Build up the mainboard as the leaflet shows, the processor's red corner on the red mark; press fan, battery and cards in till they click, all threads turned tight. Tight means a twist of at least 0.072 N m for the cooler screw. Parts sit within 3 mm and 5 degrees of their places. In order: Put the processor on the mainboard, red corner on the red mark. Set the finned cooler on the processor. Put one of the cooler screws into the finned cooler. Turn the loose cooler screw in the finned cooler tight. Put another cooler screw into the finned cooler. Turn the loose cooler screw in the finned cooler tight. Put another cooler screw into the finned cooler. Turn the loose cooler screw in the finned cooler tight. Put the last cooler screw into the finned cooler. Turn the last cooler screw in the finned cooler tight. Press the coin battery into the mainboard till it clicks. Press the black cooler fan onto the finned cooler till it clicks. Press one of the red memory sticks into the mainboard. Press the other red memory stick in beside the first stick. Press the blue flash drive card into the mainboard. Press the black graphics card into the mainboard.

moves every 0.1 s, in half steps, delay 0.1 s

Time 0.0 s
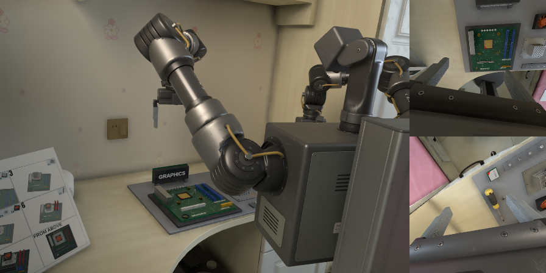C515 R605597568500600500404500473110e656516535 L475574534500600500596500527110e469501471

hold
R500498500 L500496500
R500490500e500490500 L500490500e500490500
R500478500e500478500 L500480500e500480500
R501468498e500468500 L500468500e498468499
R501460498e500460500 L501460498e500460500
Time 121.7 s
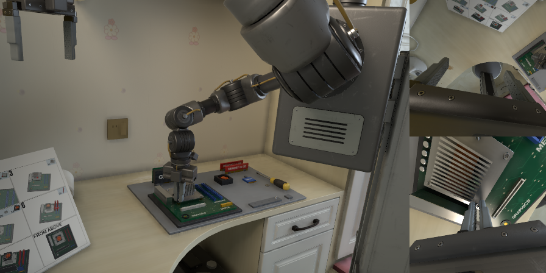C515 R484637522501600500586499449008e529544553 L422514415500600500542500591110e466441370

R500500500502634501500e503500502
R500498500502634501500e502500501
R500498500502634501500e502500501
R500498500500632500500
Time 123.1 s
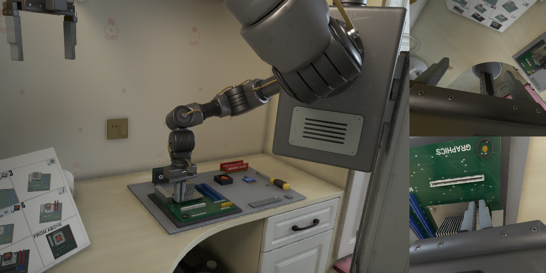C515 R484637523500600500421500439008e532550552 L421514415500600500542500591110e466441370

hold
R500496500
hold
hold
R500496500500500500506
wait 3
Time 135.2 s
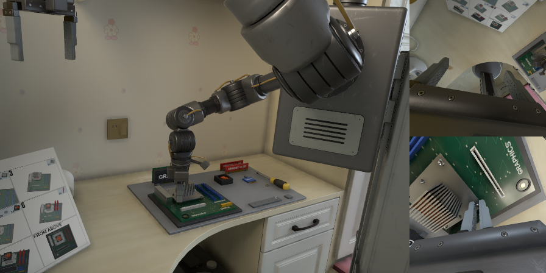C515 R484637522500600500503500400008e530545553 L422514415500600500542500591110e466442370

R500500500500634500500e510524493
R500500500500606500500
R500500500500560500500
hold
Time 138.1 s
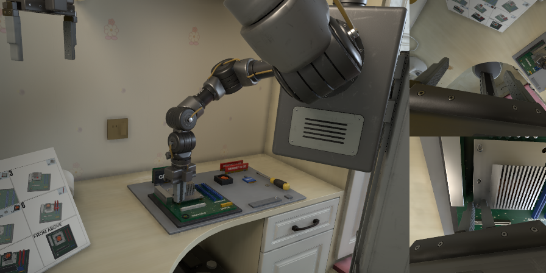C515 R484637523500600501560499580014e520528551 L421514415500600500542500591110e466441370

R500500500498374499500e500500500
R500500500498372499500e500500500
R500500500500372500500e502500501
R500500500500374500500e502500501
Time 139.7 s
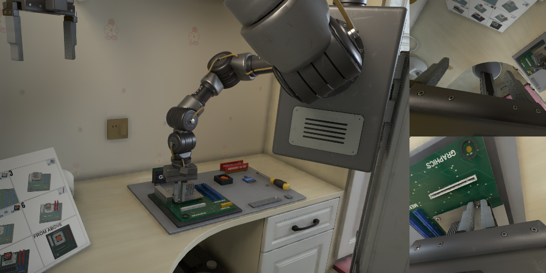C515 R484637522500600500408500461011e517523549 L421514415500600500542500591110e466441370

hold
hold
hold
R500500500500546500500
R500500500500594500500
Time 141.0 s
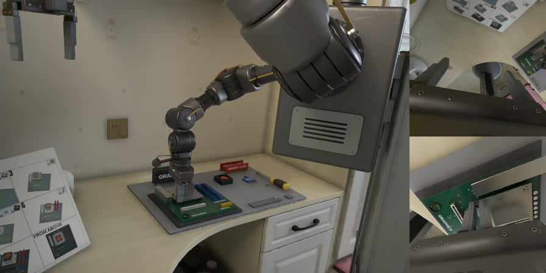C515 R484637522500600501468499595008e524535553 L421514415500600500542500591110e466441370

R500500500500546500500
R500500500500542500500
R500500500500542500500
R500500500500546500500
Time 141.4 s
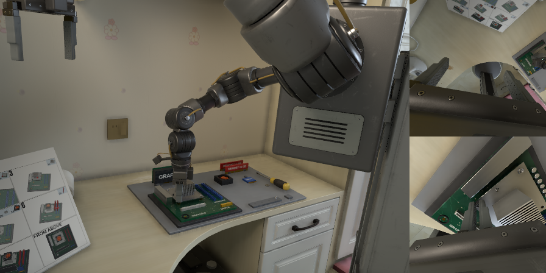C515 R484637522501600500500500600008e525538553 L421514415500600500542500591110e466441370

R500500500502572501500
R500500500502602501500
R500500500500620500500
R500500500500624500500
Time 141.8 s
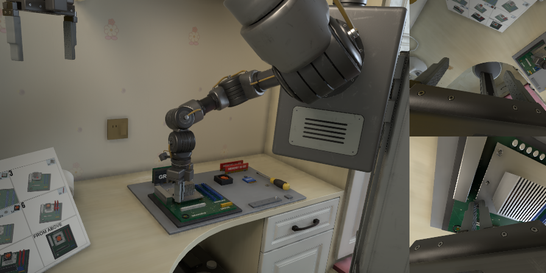C515 R484637522500600500560499580008e528542553 L421514415500600500542500591110e465441370

R500500500500626500500e511524496
R500500500501622498500e502508497
R500500500501594498500
R500500500501564498500
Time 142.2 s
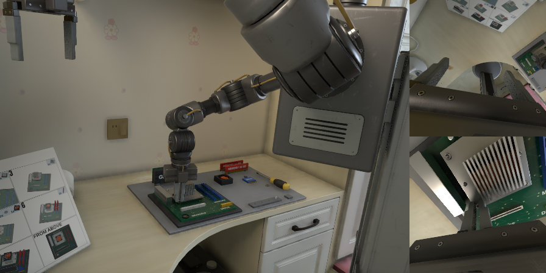C515 R484637522501600500598499520008e530545553 L422514415500600500542500591110e466441370

R500500500500546500500e500500500
R500500500500542500500e494490501
R500500500500542500500
R500500500500548500500
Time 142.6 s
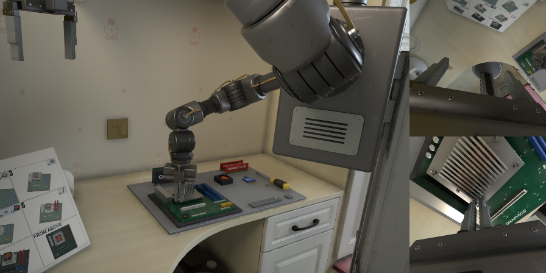C515 R484637522500600500599500484008e529545553 L422514415500600500542500591110e465441370

R500500500500574500500e500500500
R500500500500596500500
R500500500500588500500e501504498
R500500500500566500500
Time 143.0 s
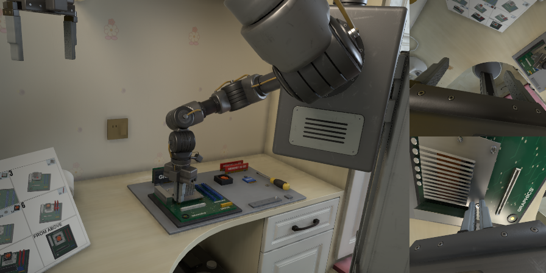C515 R484637522500600500580500440008e530545553 L422514415500600500542500591110e465441370

R500500500500548500500e494492501
R500500500500542500500
R500500500500540500500
R500500500500546500500
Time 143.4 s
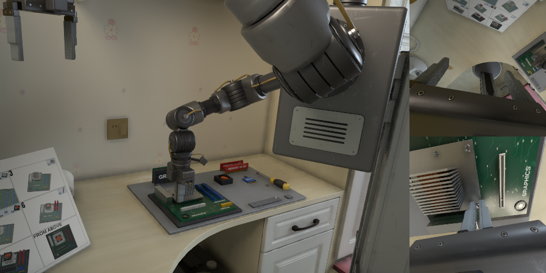C515 R484637522500600500556500417008e530545553 L422514415500600500542500591110e465441370

R500500500500572500500e497496500
R500500500500596500500
R500500500500482500500e503504500
hold
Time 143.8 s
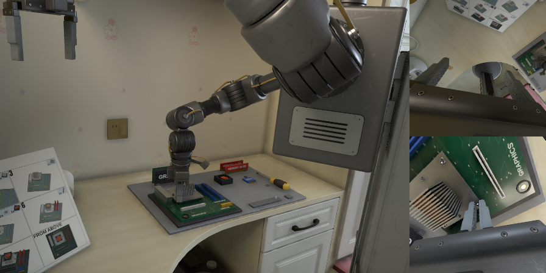C515 R484637522500600500521500402008e530546553 L421514415500600500542500591110e466441370

hold
hold
hold
R500500500500544500500e496492502
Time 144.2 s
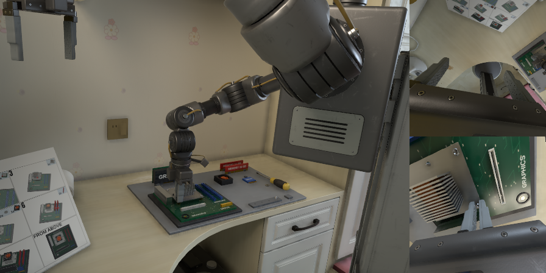C515 R484637522500600500542500409008e530546553 L421514415500600500542500591110e465441370

R500500500500586500500
R500500500500610500500e497496500
R500500500500612500500
R500500500500616500500
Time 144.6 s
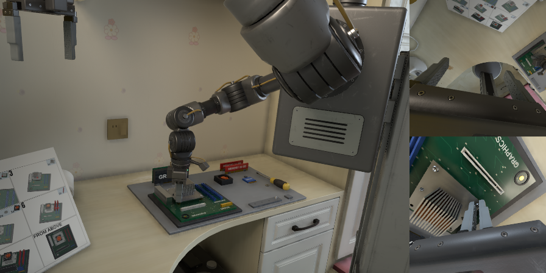C515 R483637522500600500489500401008e530546553 L421514415500600500542500591110e466442370

R503500500500610500500
R500500500500572500500
hold
hold
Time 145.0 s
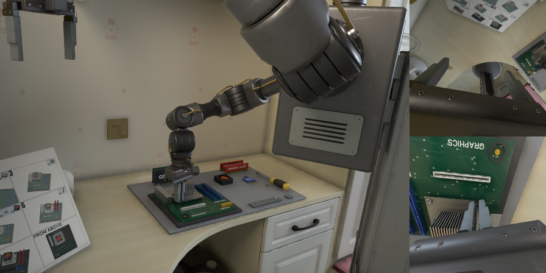C515 R484637523500600500435500424008e532549552 L421514415500600500542500591110e466441370

hold
hold
R501500498500500500510
R501500498500500500506
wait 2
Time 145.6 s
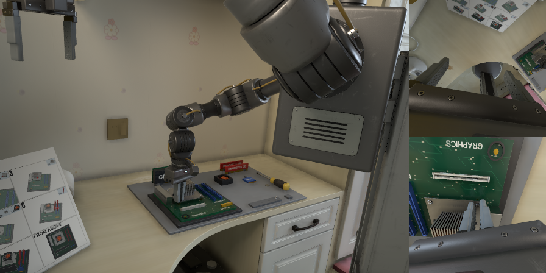C515 R484637522500600500434500425018e532549552 L421514415500600500542500591110e466441370

R500496500500474500500e495486504
R500490500500428500500e483460512
R499480502500390500500e478446516
R500474500500374500500e481448516
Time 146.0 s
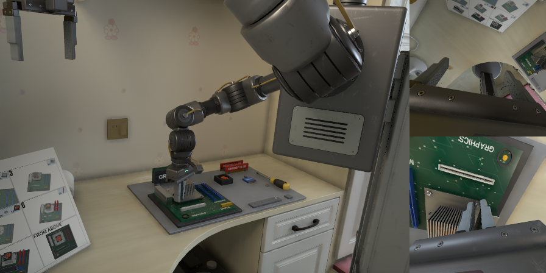C515 R484636522500600500469500405014e529543554 L421514415500600500542500591110e466442370

R500472500500372500500e486454512
R502472501498372499500e486456509
R502472501498370499500e487458508
R500472500500372500500e487456508
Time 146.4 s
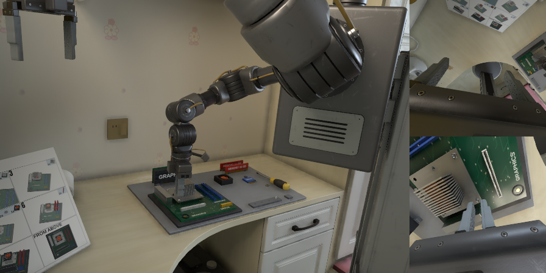C515 R484630522500600500552500415014e526535556 L422514415500600500542500591110e465441370

R509464502500394500509
R522450507500440500500
R552452517500474500500
R588472526500486500500
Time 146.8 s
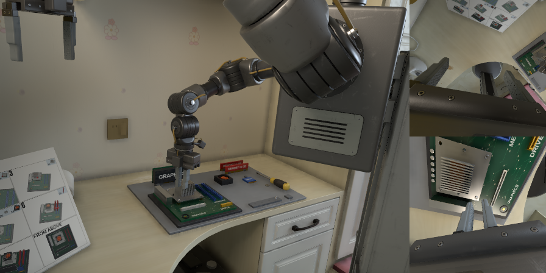C515 R486623523500600500586500449023e526528559 L421514415500600500542500591110e465441370

R615498534500482500500
R623514536498480499500
R625522534498478499500
R626522535501476498500e594506551
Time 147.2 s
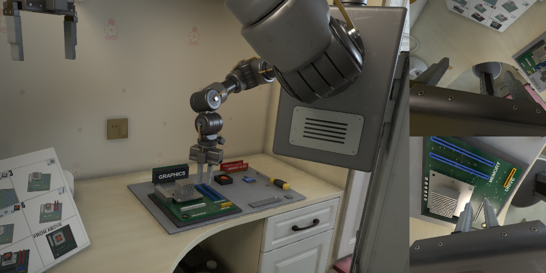C515 R511623531500600500592500462023e545528573 L422514416500600500542500591110e465441370

R626524535501474498500e598504546
R624522536500472500500e604502541
R625524537498472499500
R623524536498474499500
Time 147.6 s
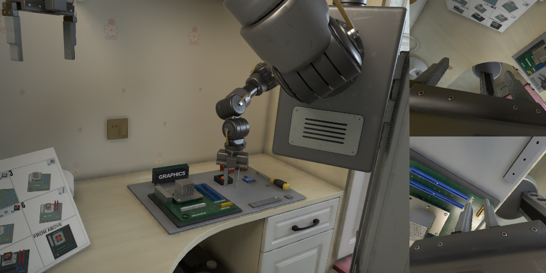C515 R532627537500600500597500477023e560528580 L421514415500600500542500591110e465441370

R625524537500474500500
R622522534500476500500
R622522534500478500500
R618522534500480500500
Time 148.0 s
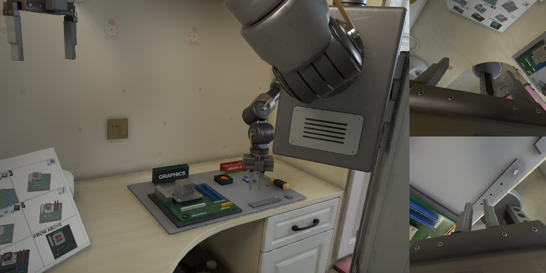C515 R559632545500600500600500496023e591527586 L421514415500600500542500591110e466441370

R604518531500482500500
R582514524500488500500
R551510516500492500500
R522504507
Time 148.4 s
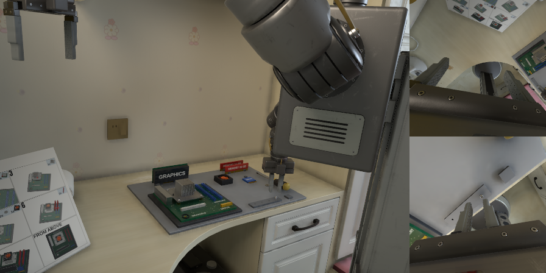C515 R576635550500600500600500505023e608523585 L422514415500600500542500591110e466441370

hold
hold
hold
hold
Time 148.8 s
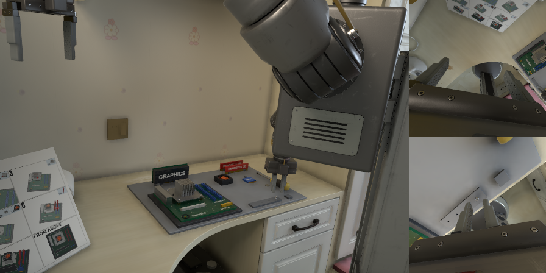C515 R577635550500600500600500506023e609523585 L421514415500600500542500591110e466441370

R499518502
R498534503
R497536500
R500526500
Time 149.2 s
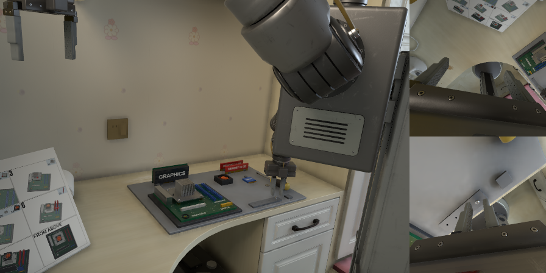C515 R577640551501600500600499506023e607526585 L422514415500600500542500591110e466441370

R500514500
Re492500501
hold
R500498500502500501485
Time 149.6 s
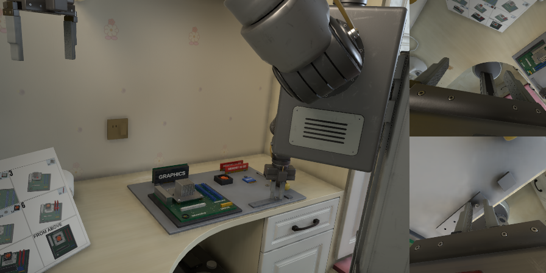C515 R577642551500600500600500506023e605527585 L422514415500600500542500591110e465441370

hold
R500500500500500500500
hold
R499500502500500500497
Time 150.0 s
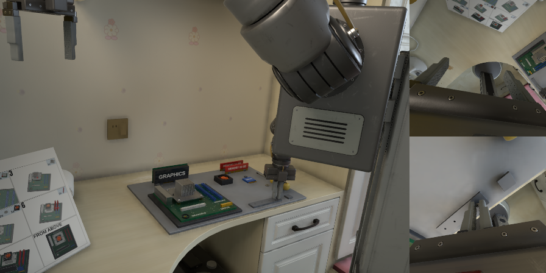C515 R577642551500600500600500506008e605527585 L421514415500600500542500591110e465441370

hold
hold
R500500500
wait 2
R500484500
R496470499500496500500
R469462502500478500500
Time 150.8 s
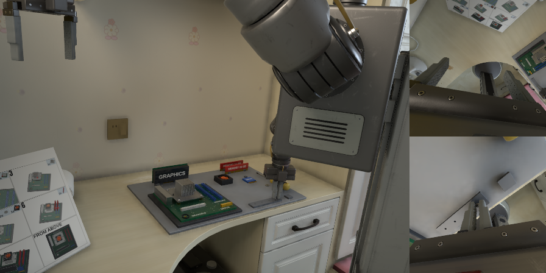C515 R577640551500600500600500506008e606525585 L421514415500600500542500591110e465441370

R439466501500454500500
R412474504500428500500
R399482504500408500500
R401488505500400500500e410504503
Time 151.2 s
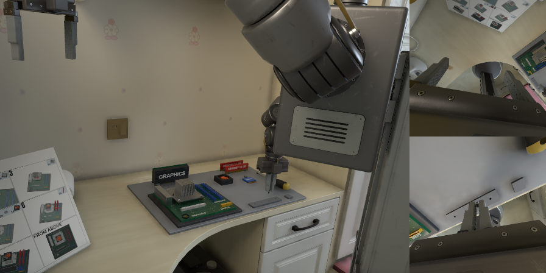C515 R567635551500600500594500533008e600525586 L422514415500600500542500591110e465441370

R406490505500398500500e408500499
R414492505501398498500
R416492505500396500500
R419492504500398500500
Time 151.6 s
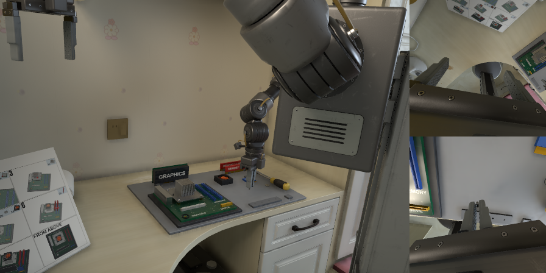C515 R546632552500600500545500590008e580525586 L421514415500600500542500591110e466441370

R419492504500398500500
R420492503500398500500e427488487
R420492503500396500500
R419492504500396500500
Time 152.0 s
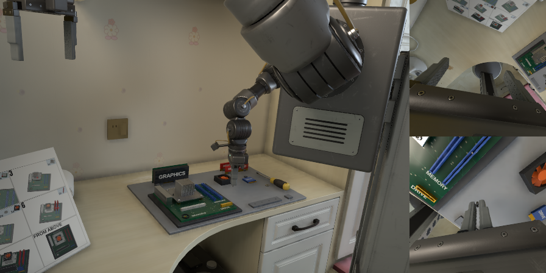C515 R532631553500600500486500599008e569524584 L421514415500600500542500591110e466441370

R418492503500396500500
R415492503500396500500
R411492505500398500500e420480470
R404492505500398500500
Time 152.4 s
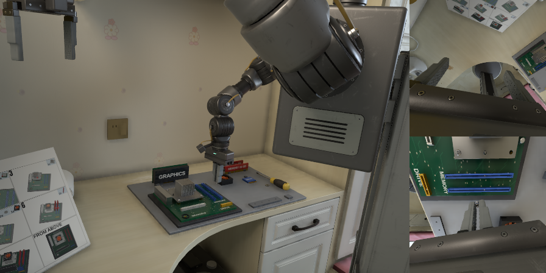C515 R516630553500600500425500566008e555522580 L422514415500600500542500591110e465441370

R398494506500400500500
R408502503500418500500
R425512503500440500500
R455518503500466500500
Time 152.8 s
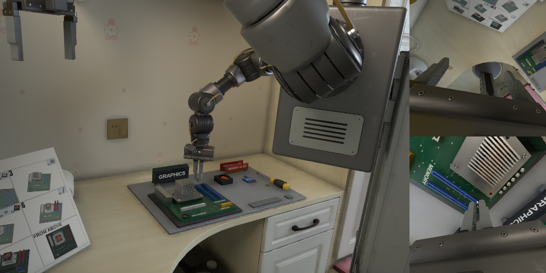C515 R495629554500600500400500502008e536519570 L421514415500600500542500591110e466441370

R483518502
hold
R503504500
hold
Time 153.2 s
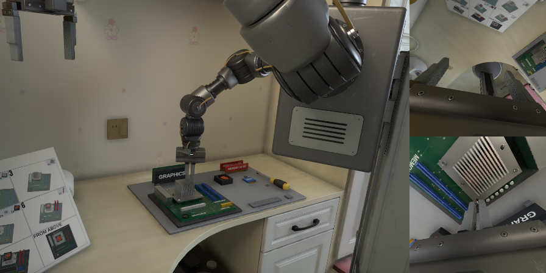C515 R491632555501600500400501492008e534520568 L421514415500600500542500591110e466441370

hold
hold
hold
R500500500
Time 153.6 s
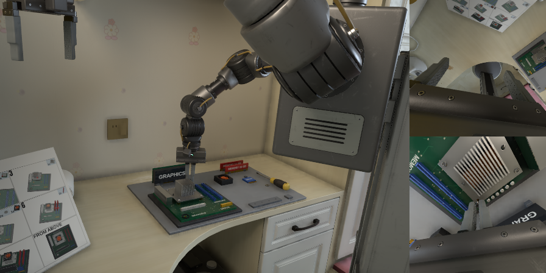C515 R491632554500600500400500492008e534521568 L421514415500600500542500591110e466441370

R500502500
R500504500
R500508500
R500510500
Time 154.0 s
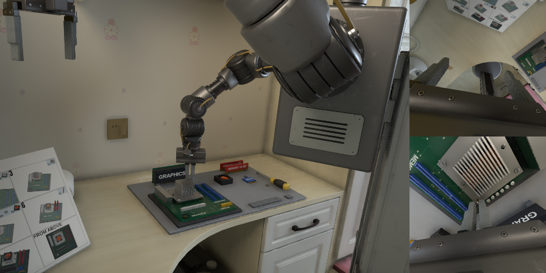C515 R491633555500600500400500493008e534521568 L421514415500600500542500591110e466441370

R500510500
R500510500
R500510500
R500510500
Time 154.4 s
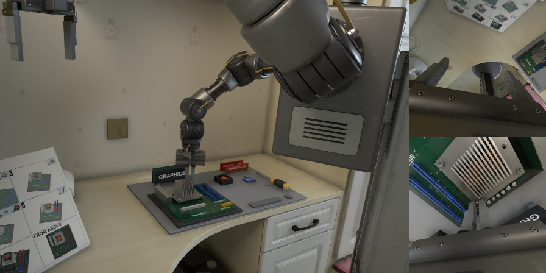C515 R491635554500600500400500492008e534523567 L421514415500600500542500591110e466441370

R500510500
R501510498
R500500500
hold
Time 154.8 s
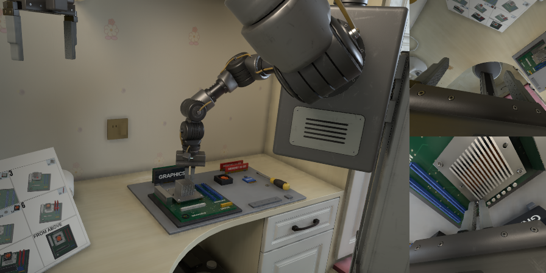C515 R491636554500600500400500493008e533523567 L422514415500600500542500591110e465441370

hold
hold
hold
hold
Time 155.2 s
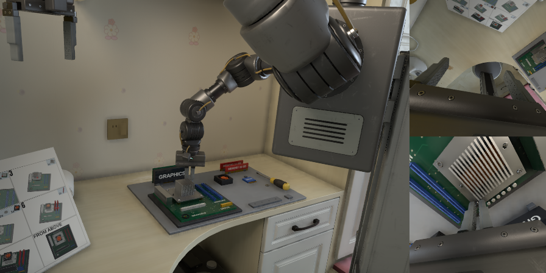C515 R491636554500600500400500492008e533523567 L421514415500600500542500591110e466441370

R501486498
R500476500
R500478500
hold
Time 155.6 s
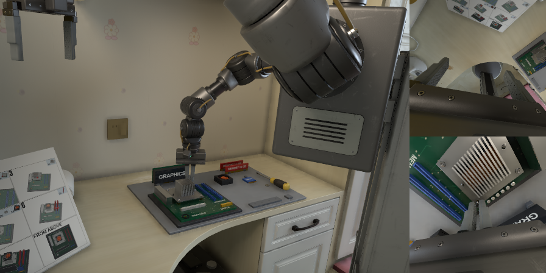C515 R491633555500600500400500493008e534522568 L421514415500600500542500591110e466441370

R501498498
hold
hold
R500502500
R500506500
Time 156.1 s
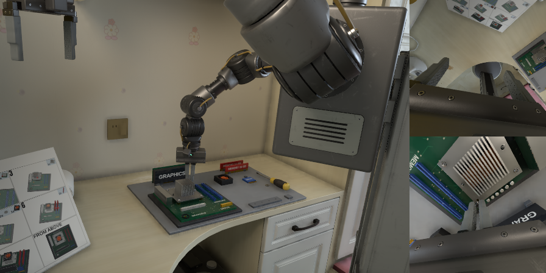C515 R491632554500600500400500493008e534521568 L421514415500600500542500591110e466441370

R500508500
R498510499
R498510499
R500510500
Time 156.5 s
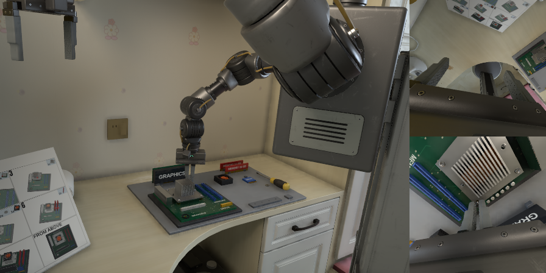C515 R491634554500600500400500492008e534522567 L421514415500600500542500591110e466441370

R500510500
R500510500
R500510500
R500510500
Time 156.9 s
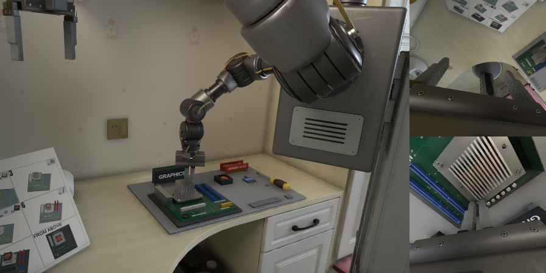C515 R491636554500600500400500492008e533524566 L421514415500600500542500591110e466441370

R500508500
R500504500
R500500500
hold
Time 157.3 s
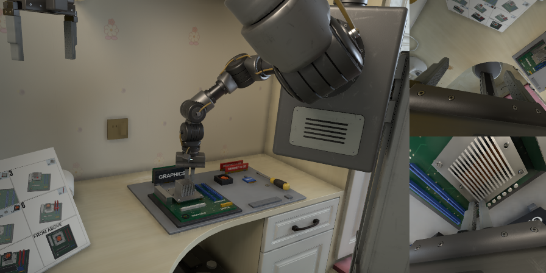C515 R491637554500600500400500492008e533524566 L422514415500600500542500591110e466441370

hold
hold
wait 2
R500500500500548500500
R500500500500596500500
